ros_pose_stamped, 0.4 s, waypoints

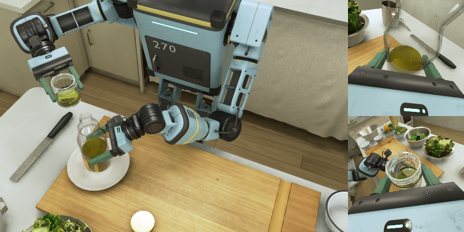R 531 -158 1245, 46 77 -44, 86 -51 0, 71. L 584 -74 1079, 58 -71 -40, -78 -63 -2, 84. Camera 1013 374 1910, -60 -25 -76, -40 92 1
right_pose: {position: {x: 0.5307, y: -0.1580, z: 1.2451}, orientation: {x: -0.736, y: -0.421, z: -0.462, w: 0.262}}
right_gripper: {position: 0.0713}
left_pose: {position: {x: 0.5837, y: -0.0742, z: 1.0787}, orientation: {x: 0.753, y: -0.365, z: 0.497, w: 0.230}}
left_gripper: {position: 0.0837}

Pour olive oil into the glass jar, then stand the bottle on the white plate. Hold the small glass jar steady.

right_pose: {position: {x: 0.5300, y: -0.1580, z: 1.2461}, orientation: {x: -0.735, y: -0.421, z: -0.463, w: 0.262}}
right_gripper: {position: 0.0615}
left_pose: {position: {x: 0.5830, y: -0.0748, z: 1.0788}, orientation: {x: 0.753, y: -0.365, z: 0.497, w: 0.230}}
left_gripper: {position: 0.1097}
